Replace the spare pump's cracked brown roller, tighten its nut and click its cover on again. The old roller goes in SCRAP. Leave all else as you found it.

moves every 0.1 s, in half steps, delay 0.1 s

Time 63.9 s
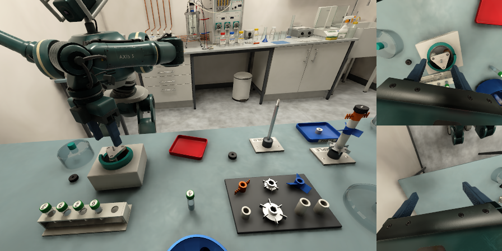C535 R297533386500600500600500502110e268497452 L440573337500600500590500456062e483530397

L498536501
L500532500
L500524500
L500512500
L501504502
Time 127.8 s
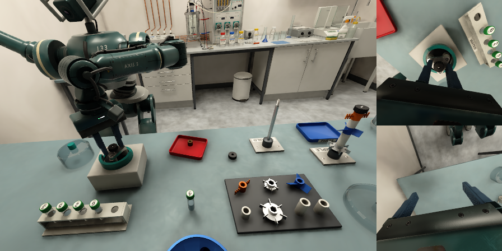C535 R298533384500600500600500503110e269497450 L441578336500600500435500424034e485532397

L500500500500388500500e501496502
L500500500502388499500
L500500500502388499500
L500500500500388500500e501492502
L500500500499388498500
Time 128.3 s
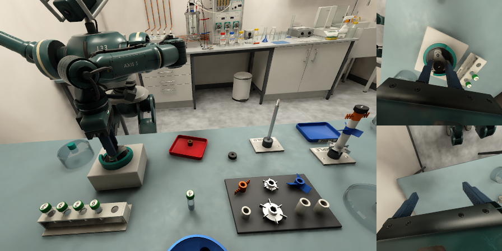C535 R298533384500600500600500503110e269497450 L441578336500600500535500406034e485531397

L501500502499386498500
L500500500500386500500e501494502
L502500499500388500500
L500500500500388500500
L500500500500386500500e497492499
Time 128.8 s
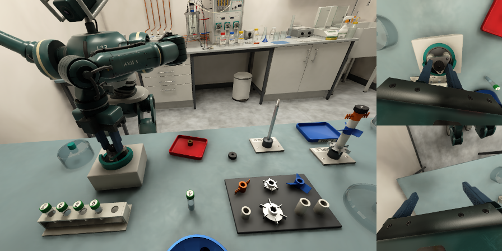C535 R298533384500600500600500503110e269497450 L441578337500600500599500485034e485529397

L500500500500388500500
L500500500499388498500
L500500500500388500500e497492499
L500500500500388500500
L500500500500386500500
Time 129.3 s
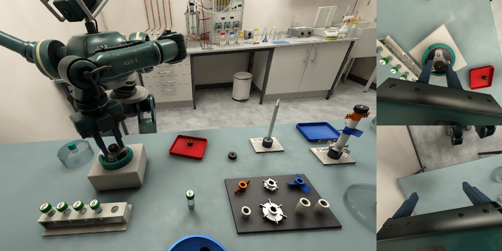C535 R298533384500600500600500503110e269497450 L441578336500600500562500579034e485527397

L500500500500388500500e498490501
L500500500499388498500
L500498500499388498500
L500500500500388500500e498490501
L500500500500412500500
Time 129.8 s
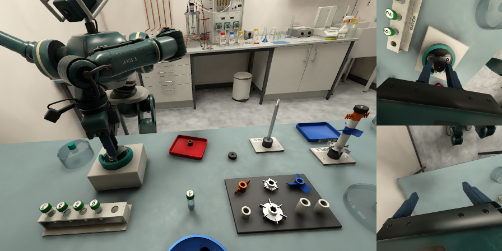C535 R298533384500600500600500503110e269497450 L441578337500600500462500592034e484525398

L500500500500458500500
L500500500500488500500
hold
hold
L500500500500502500479
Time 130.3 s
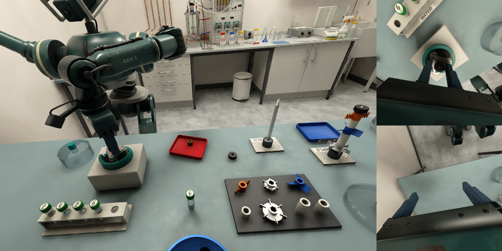C535 R298533384500600500600500503110e269497450 L441578337500600500436500577034e484524398

hold
hold
hold
hold
hold
L502500499500524500500
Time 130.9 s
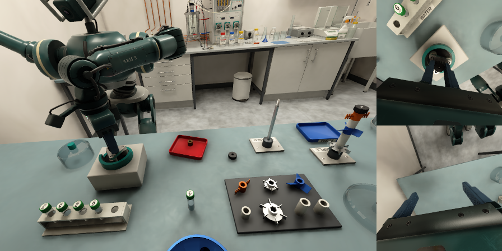C535 R298533384500600500600500503110e269497450 L441578337500600500437500577025e484524398

L502502499500570500500
L502502499500602500500e503506501
L502502499500612500500
L502502499500612500500
L502502499501614502500e502508499
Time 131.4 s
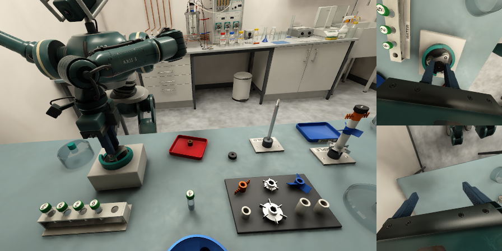C535 R298533384500600500600500503110e269497450 L441578337500600500507500600025e485526398

L502502499501614502500
L502502499501612502500
L501502497500614500500e499506498
L501502497500612500500
L501502497500612500500
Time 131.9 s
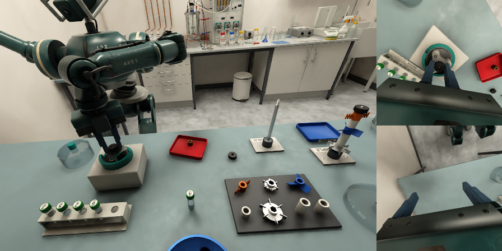C535 R298533384500600500600500503110e269497450 L441578337500600500591500542025e485528397

L501502497501614502500e500504500
L501502497501612502500
L499502498499614503500
L499502498499614503500e502506499
L499502498501614502500
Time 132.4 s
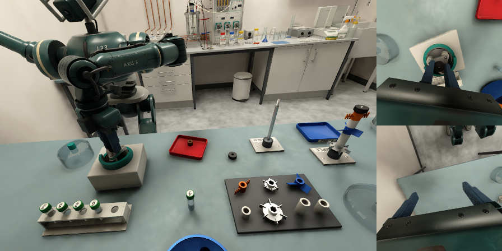C535 R298533384500600500600500503110e269497450 L441578337500600500581500442025e485530397

L499502498501614502500
L499502498501612502500e500502500
L499502498501612502500
L499502498501614502500
L499502498501614502500
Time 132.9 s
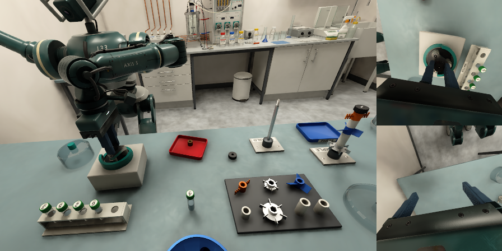C535 R298533384500600500600500503110e269497450 L441578337501600500488500401025e485531397

L499502498501612502500e500500500
L500502500501612502500
L500502500501612502500
L500502500501614502500
L500502500500614500500e500500500
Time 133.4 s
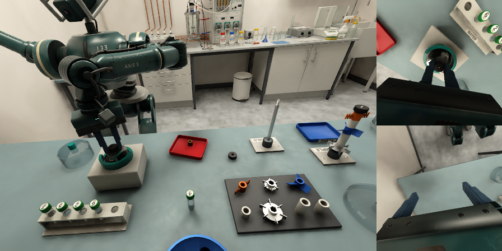C535 R298533384500600500600500503110e269497450 L441579337500600500408500461025e485532397

L500502500500614500500
L500502500501612502500
L500502500501586502500
L500502500500542500500
L500502500500512500500
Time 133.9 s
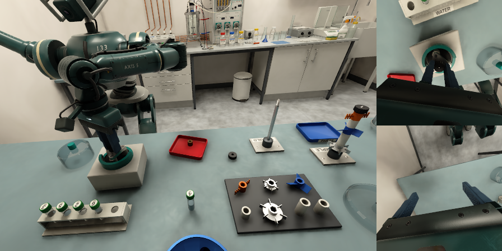C535 R298533384500600500600500503110e269497450 L441579337500600500413500549025e485533397

hold
hold
L500502500501500502510
hold
hold
hold
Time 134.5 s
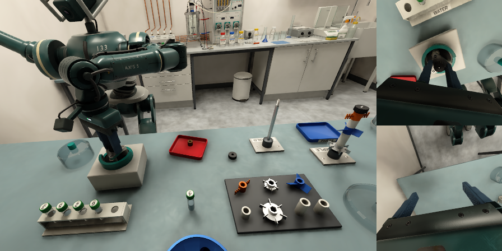C535 R298533384500600500600500503110e269497450 L441579337500600500414500551035e485534397

L500498500500476500500
L500498500499432498500e497490499
L500498500499402498500
L500498500500394500500
L500500500500392500500e500496500
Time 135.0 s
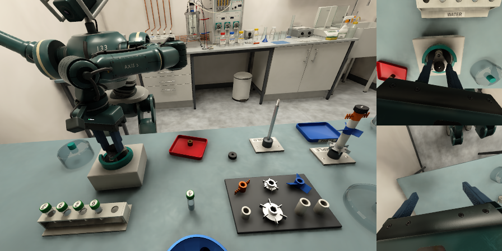C535 R298533384500600500600500503110e269497450 L441578337500600500401500511035e485533397

L500502500500390500500
L498500501500392500500
L500500500500392500500e497490499
L500500500501390497500
L500498500501392497500
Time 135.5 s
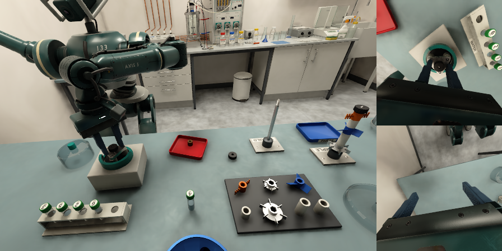C535 R298533384500600500600500503110e269497450 L441579337499600500439500421035e485532397

L500500500500392500500
L502500499500390500500e501494502
L500500500500416500500
L500500500500460500500
L500500500500490500500
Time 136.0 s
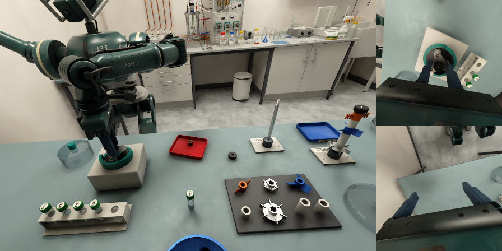C535 R298533384500600500600500503110e269497450 L441578337500600500529500404035e485530397

hold
hold
L500500500500500500478
hold
hold
